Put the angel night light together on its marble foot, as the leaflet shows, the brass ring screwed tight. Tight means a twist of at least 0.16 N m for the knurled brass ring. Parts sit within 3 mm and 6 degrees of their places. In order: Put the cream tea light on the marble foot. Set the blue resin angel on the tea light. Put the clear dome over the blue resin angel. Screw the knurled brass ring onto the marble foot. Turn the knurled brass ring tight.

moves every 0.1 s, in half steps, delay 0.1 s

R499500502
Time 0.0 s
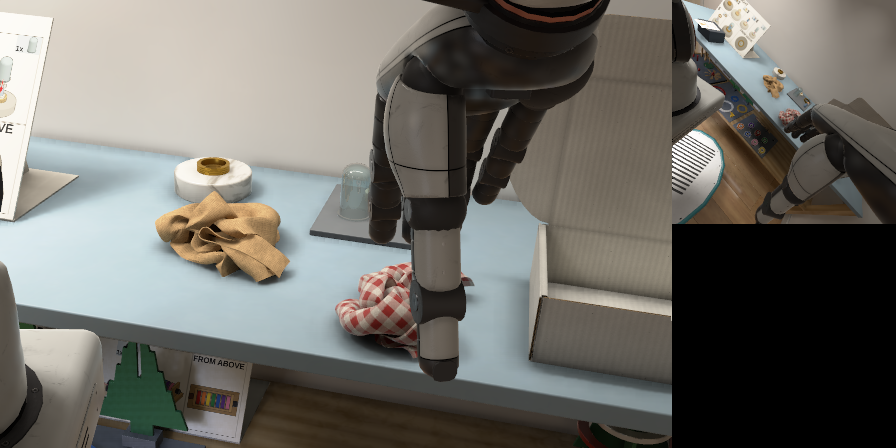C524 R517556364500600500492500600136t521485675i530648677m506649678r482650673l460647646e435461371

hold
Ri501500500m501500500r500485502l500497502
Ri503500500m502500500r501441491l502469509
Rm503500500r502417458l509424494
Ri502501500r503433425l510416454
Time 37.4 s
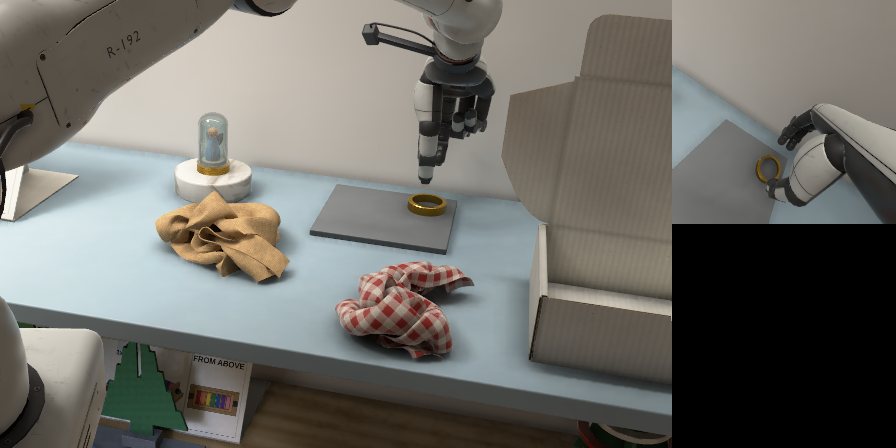C524 R545607552499600499522501597067t521523677i534610678m509611678r486557594l469556585e483520439

R496526499
hold
R496496499501500498500
hold
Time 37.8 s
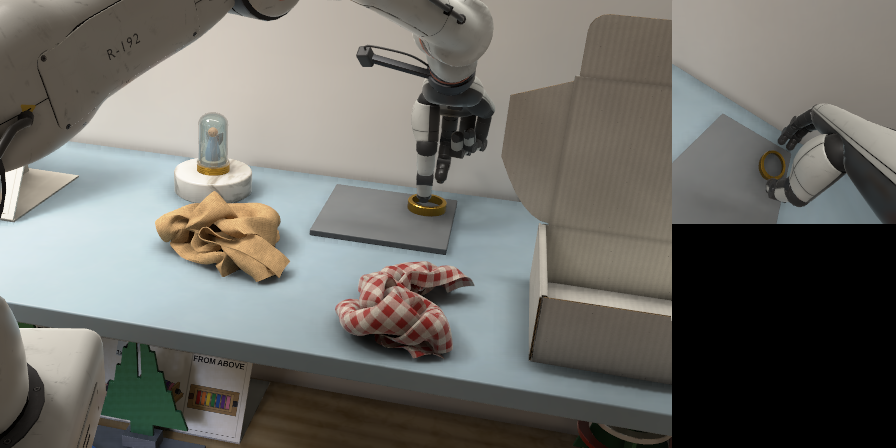C524 R545612553500600500526500596067t521522677i534611678m509611678r486557594l469556585e482521439

hold
R498498499
R498500499
R499510498
R499520496
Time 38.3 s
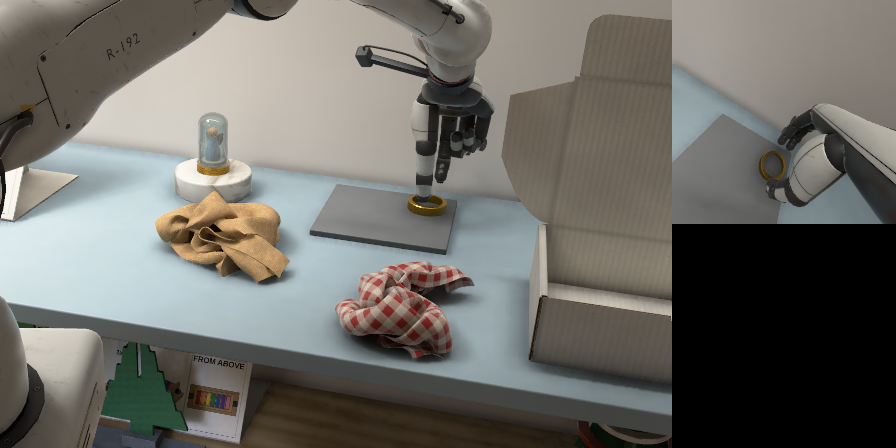C524 R545612553500600500526500596067t521522677i534611678m509611678r486557594l469556585e482521440

R499526496
R499524498t500504500i500497500m500497500
R499518498t500506500i500494500m500495500
R499514498m500495500
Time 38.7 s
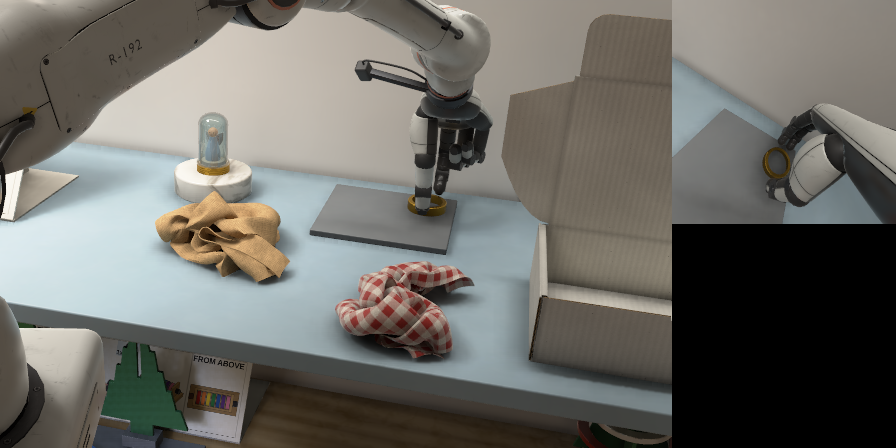C524 R545617553500600500526501596066t521523677i534610678m509611678r486557594l469556585e483523440

Rt500504500i500494500m500495500
Rt500504500i500499500m500495500
R499500498t500504500m499500500
Rt500502499i500497499m500499499
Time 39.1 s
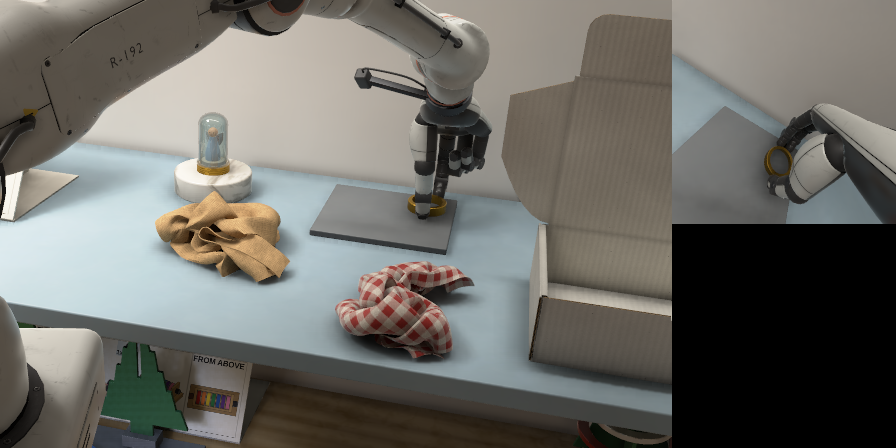C524 R545619553500600500526500596055t521529677i534605678m509604678r486557594l469556585e483524440

Rt500506499i500494499m500497499r500500497l501500497
Rt501510498i499492499m500494499r500500496l501501496
Ri499493499m500495499r500500496
Rt501511498m500495499r500500496l501501496
R499494498i499493499r500500496
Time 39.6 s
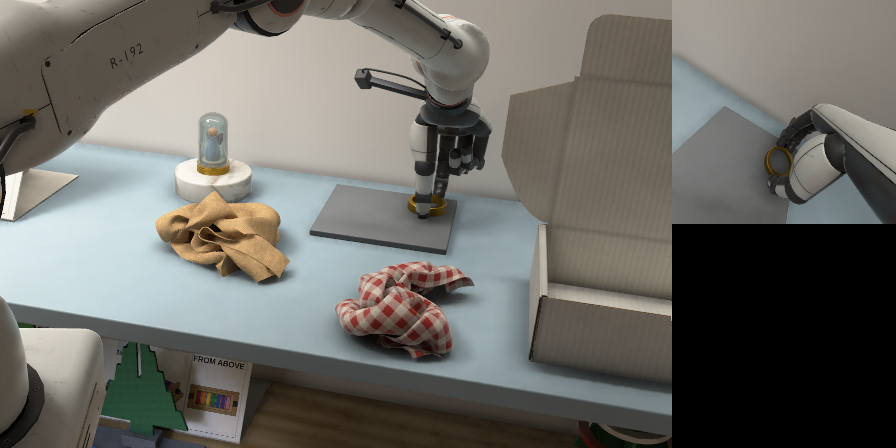C524 R545620553500600500527500596053t522530676i534603678m509604678r486557590l470557581e483524440

R497470497r500501496l501501497
R494442498r499501496l500501497
R487410501
R479398503r499501496l500501497
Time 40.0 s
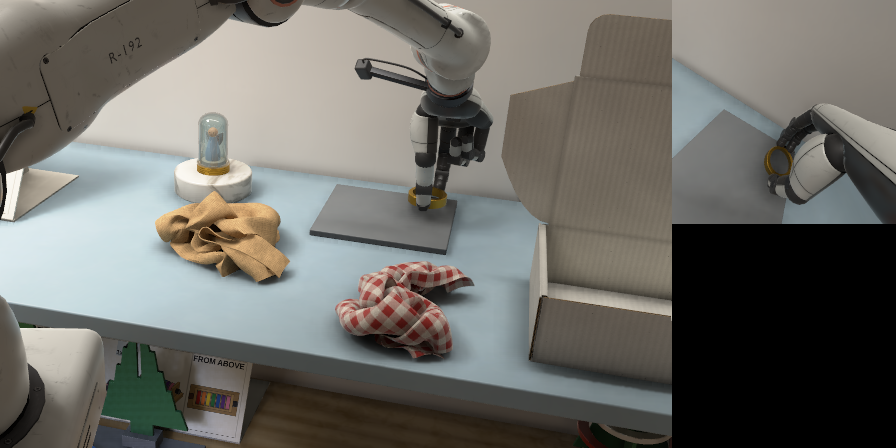C524 R545614553500600500527500596052t522530676i534603678m509603678r486558585l470558577e482521440

R462398504
R448408507500494500500r500501497l500501497
R440428507500482500500
R440448507498470499500r500502499
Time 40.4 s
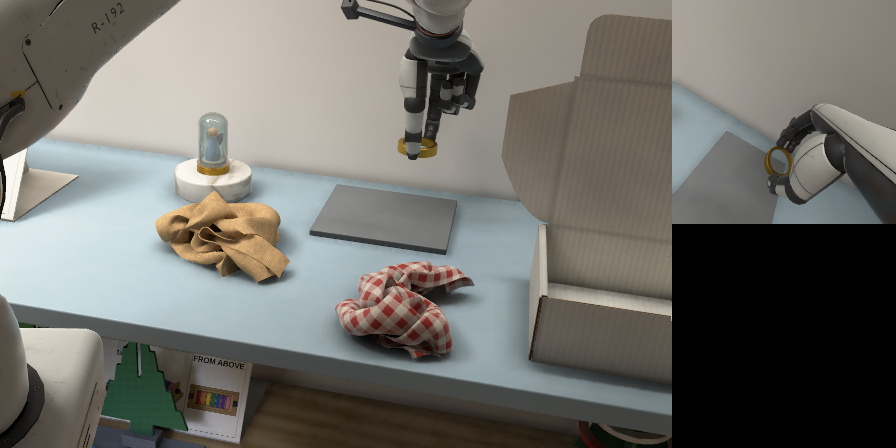C524 R538594554500600501525499597052t522530676i534603678m509603678r486558581l469559574e477509437

R436466506498464501500
R431472509499462502500
R421478510499460502500
R414486510499462502500
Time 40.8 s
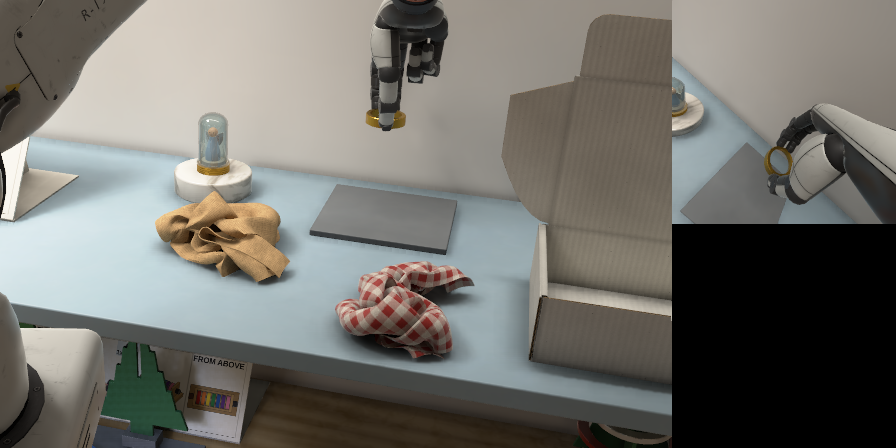C524 R524586556501600500501500600052t522530676i534603678m509603678r486560580l469559572e474505437

R410494511499462502500
R406496512499462502500
R406498512499462504500
R404498512499464504500
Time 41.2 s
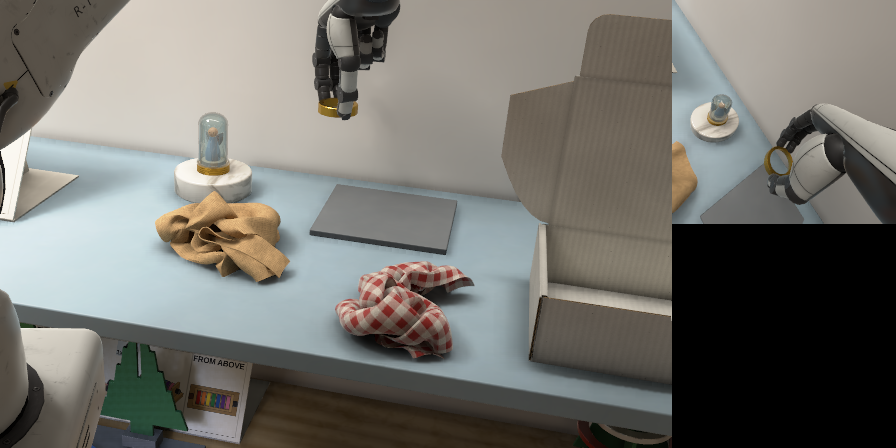C524 R506584559502600500472501596052t522530676i534603678m509603678r486560580l469559572e469505439

R397500512501466502500
R393498513501470502500
R389500514499470502500
R395502513499468502500
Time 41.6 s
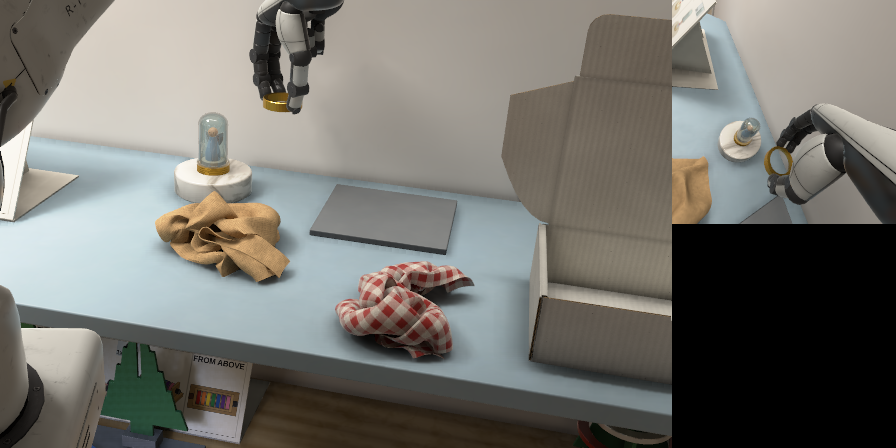C524 R484584562501600500449500586052t522530676i534603678m509603678r486560580l469559572e464506443

R406504510499466502500
R423506509499464502500
R449510505499464502500
R470512502499466502500
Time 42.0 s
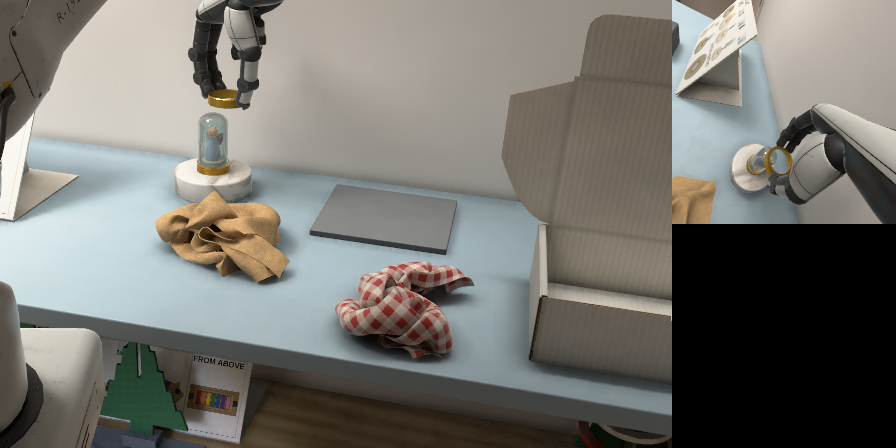C524 R464585565501600500429501571052t522530676i534603678m509603678r486560580l469559572e458512448

R488508499499480502500
hold
Rt499511499r499501499
R501498496499500502500
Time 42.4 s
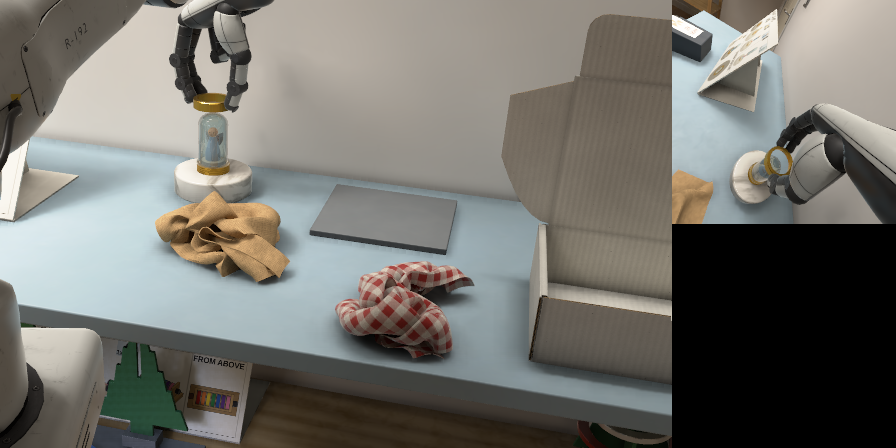C524 R460587566501600500419501558052t522530676i534603678m509603678r486560580l469559572e458522453

hold
hold
hold
Rt502511498
hold
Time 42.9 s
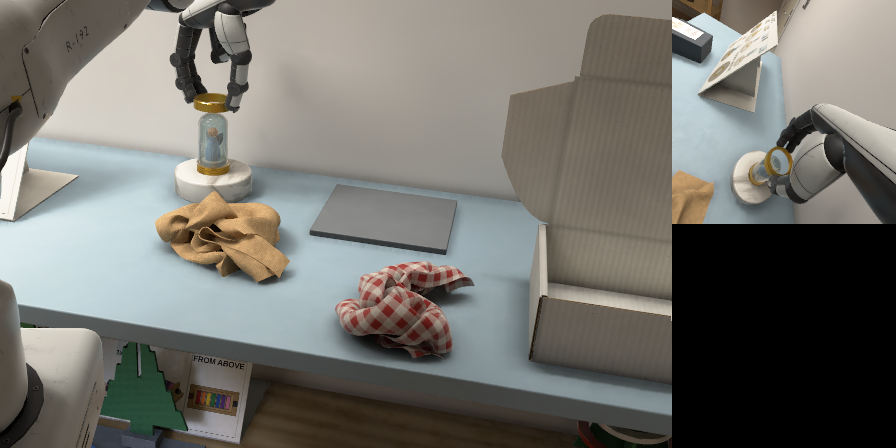C524 R460587566500600500419500558052t520529677i534603678m509603678r485561579l469559572e458523453

R499502498
R499510496
R499522496
R501530498
